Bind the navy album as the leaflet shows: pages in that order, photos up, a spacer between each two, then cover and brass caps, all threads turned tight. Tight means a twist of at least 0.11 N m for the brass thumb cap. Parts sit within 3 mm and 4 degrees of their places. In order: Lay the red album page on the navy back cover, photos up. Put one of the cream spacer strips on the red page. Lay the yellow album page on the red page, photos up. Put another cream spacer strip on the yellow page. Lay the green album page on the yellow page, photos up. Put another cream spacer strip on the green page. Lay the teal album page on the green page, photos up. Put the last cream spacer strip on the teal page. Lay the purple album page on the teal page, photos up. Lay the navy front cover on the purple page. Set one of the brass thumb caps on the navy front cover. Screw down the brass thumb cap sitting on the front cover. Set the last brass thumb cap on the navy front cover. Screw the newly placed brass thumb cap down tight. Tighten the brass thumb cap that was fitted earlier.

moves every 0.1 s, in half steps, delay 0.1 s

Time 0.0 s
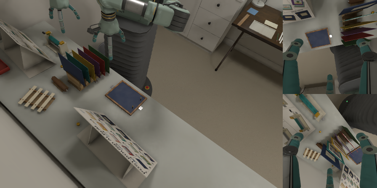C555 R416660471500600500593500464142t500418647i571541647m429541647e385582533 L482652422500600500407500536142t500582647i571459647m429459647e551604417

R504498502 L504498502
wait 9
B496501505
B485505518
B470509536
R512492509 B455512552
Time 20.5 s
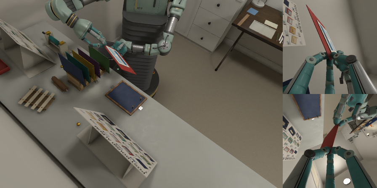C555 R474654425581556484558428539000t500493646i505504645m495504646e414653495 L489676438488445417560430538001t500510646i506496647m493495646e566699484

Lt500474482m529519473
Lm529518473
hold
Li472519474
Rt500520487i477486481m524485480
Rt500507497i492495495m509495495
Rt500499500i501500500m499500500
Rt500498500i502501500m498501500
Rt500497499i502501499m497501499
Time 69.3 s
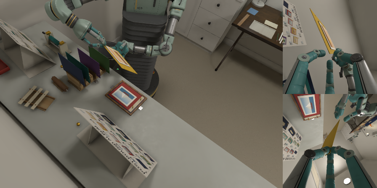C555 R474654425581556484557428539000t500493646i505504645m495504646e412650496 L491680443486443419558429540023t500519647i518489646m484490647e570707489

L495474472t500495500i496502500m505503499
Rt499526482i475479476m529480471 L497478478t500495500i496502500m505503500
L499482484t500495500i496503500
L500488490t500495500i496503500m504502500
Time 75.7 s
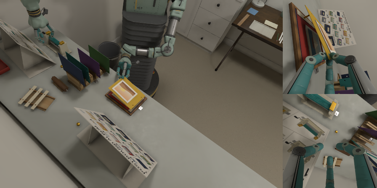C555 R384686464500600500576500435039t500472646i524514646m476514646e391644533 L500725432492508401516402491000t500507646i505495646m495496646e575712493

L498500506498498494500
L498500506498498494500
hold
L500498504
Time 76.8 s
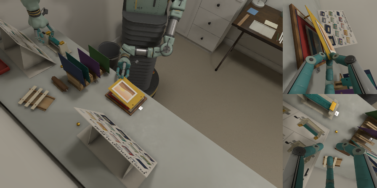C555 R384686464500600500576500435039t500472646i524514646m476514646e391644533 L499725432493508401512401491000t500507646i505495646m495496646e573712494

L502506504
L502510502
L502514502
L502518502e492500500
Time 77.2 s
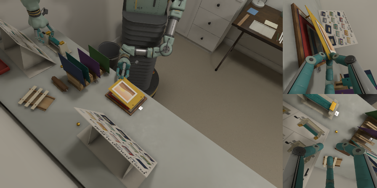C555 R384686464500600500576500435039t500472646i524514646m476514646e391644533 L499726433494508401513401491000t500507646i505495646m495496646e572713495

L502520502
L502520502
L502518502
L502514502
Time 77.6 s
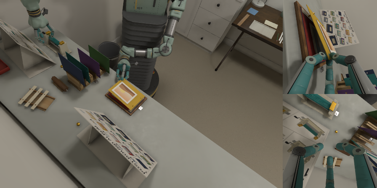C555 R384686464500600500576500435039t500472646i524514646m476514646e391644533 L499730432494508400513401491000t500507646i505496646m495495646e572713495

L502510502
hold
hold
hold
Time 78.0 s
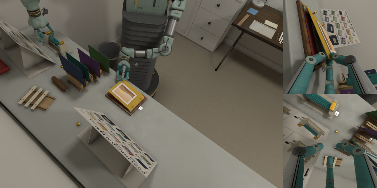C555 R384686464500600500576500435039t500472646i524514646m476514646e391644533 L499732432494508400513401491000t500507646i505496646m495495646e572714496

hold
Lt500490493i487509491m515510489
Lt500509498i500501500m499501499
Lt500509498
Lt500509498
Lt500511498
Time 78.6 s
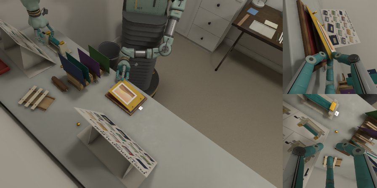C555 R384686464500600500576500435039t500472646i524514646m476514646e391644533 L499732432494508401513401491003t500514644i506497646m493496646e572714496

Lt500507501
Lt500502502m502501499
Lt500499503
Lt500498502
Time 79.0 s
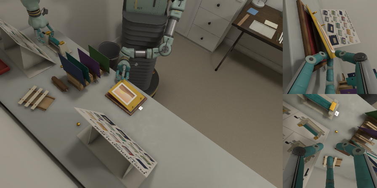C555 R384686464500600500576500435039t500472646i524514646m476514646e391644533 L499732433494508401513401491010t500523645i507496646m493496646e572714496

hold
hold
hold
L500496504
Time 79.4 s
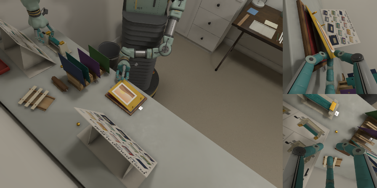C555 R384686464500600500576500435039t500472646i524514646m476514646e391644533 L499732433494508401513401491008t500521647i507497646m493496646e572714496

L498496506
L492496510
L487498515
L483498519
L481498523
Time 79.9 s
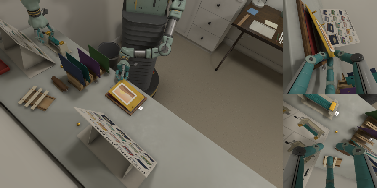C555 R384686464500600500576500435039t500472646i524514646m476514646e391644533 L498732433494508401513401491008t500521647i507496646m493497646e571714496

L483496529
L486494537e481506513
L494482546e491506512
L504470546e504506506
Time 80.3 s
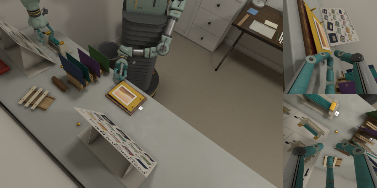C555 R384686464500600500576500435039t500472646i524514646m476514646e391644533 L495732437494508401513401491008t500521647i507497646m493497646e568715498

L521458521500504498500
L541452486500506494500
L561456441498508492500
L576464410498510490500e589452436
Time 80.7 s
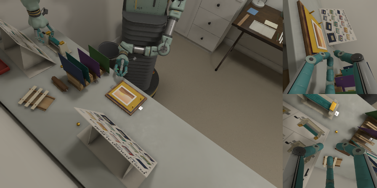C555 R384686464500600500576500435039t500472646i524514646m476514646e391644533 L496728441493509401512401491008t500521647i507497646m493497646e571716498

L591472392500512492500e603442435
L603478393500512492500e611438441
L615482401e616444455
L622484412500504500500e613452471
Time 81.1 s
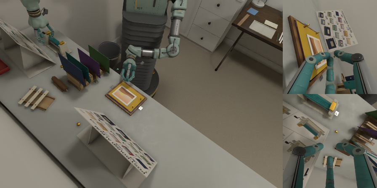C555 R384686464500600500576500435039t500472646i524514646m476514646e391644533 L509723427488509401507401490008t500521647i507496646m493497646e586708489

L626488420500498506500e601462483
L622488424500492510500e586468492
L603490435499490512500e562476497
L579492446500490510500e540482498
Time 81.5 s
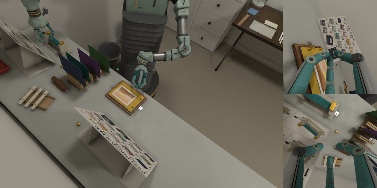C555 R384686464500600500576500435039t500472646i524514646m476514646e391644533 L525722415486509401507401490008t500521647i507497646m493497646e603702485

L548494466
hold
hold
hold
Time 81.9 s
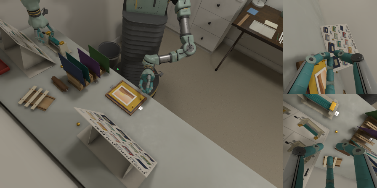C555 R384686464500600500576500435039t500472646i524514646m476514646e391644533 L537721406491508401512401491008t500521647i507497646m493497646e608699485

hold
B500499501
B504495509
B510487525
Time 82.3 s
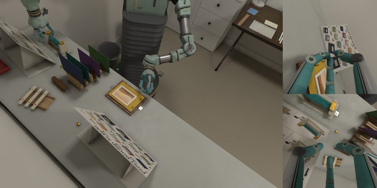C555 R384686464500600500576500435039t500472646i524514646m476514646e391644533 L538721406491508401513401491008t500521647i507497646m493497646e608699485

B517478543
L498502496500500500500 B522470558
B527465567
B528463570
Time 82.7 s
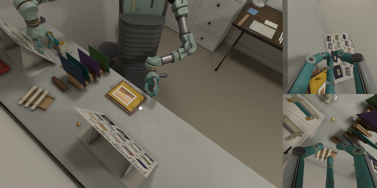C555 R389686438500600500584500446039t500472646i524514646m476514646e388644512 L549721401504508400514401493008t500521647i507497646m493497646e609699487

B527465567
B523470558
B518478545
B510486527
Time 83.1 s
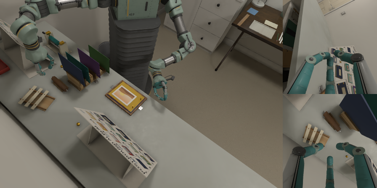C555 R401687403500600500592500461039t500472646i524514646m476514646e387644475 L565721395522508403515401495008t500521647i507497646m493497646e609699492

hold
hold
hold
hold
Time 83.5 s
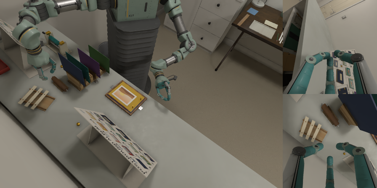C555 R404686399500600500593500464039t500472646i524514646m476514646e387644466 L569720396525508403515401496008t500521647i507497646m493497646e609699494

hold
hold
hold
hold
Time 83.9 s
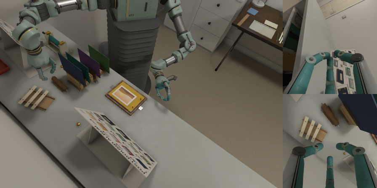C555 R404687398500600500593500464039t500472646i524514646m476514646e388644465 L568721395525508403515401496008t500521647i507497646m493497646e609699493

hold
hold
hold
hold
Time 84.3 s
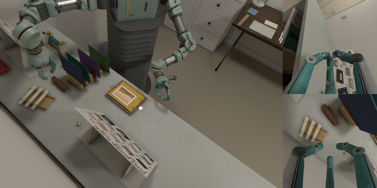C555 R404686399500600500593500464039t500472646i524514646m476514646e388644466 L568721395525508403515401496008t500521647i507497646m493497646e609699493

R496508500
R488522499
R474548495
R460570490
